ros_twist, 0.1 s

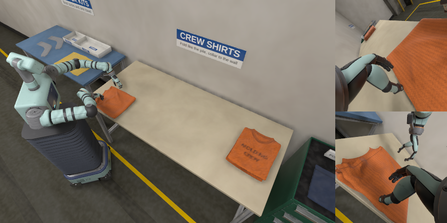R 340 136 106, 0 0 -100, 76 65 0, 50, tips 13 8 105, 18 70 106, 4 71 105. L 512 288 101, 0 0 -100, -65 76 0, 50, tips 13 -8 104, 18 -70 105, 4 -71 105. Base. Camera 698 -1112 1317, 12 63 -77, 97 -23 -3

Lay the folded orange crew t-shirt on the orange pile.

right_twist: {linear: {x: 0.043, y: -0.045, z: 0.001}, angular: {x: 0.01, y: -0.03, z: -0.59}}
right_gripper: {position: 0.050}
right_thumb: {thumb_x: 0.000, thumb_y: 0.000, thumb_z: 0.000}
right_index: {index_x: 0.000, index_y: 0.000, index_z: 0.000}
right_middle: {middle_x: 0.000, middle_y: 0.000, middle_z: 0.000}
left_twist: {linear: {x: 0.050, y: -0.063, z: 0.001}, angular: {x: 0.00, y: 0.00, z: 0.00}}
left_gripper: {position: 0.050}
left_thumb: {thumb_x: 0.000, thumb_y: 0.000, thumb_z: 0.000}
left_index: {index_x: 0.000, index_y: 0.000, index_z: 0.000}
left_middle: {middle_x: 0.000, middle_y: 0.000, middle_z: 0.000}
cmd_vel: {linear: {x: 0.000, y: 0.000}, angular: {z: 0.00}}
